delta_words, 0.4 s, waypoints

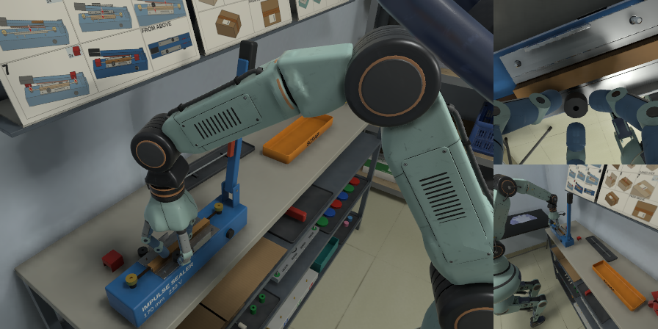R -131 556 505, 1 100 0, 100 -1 7, 28, tips 0 -22 146, 19 11 146, -19 11 147. Base. Camera 1489, 1 57 82, 100 -1 0

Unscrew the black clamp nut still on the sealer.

R down 4 tipaway 0 close 11t500506500i495497500m506496500 B500500500
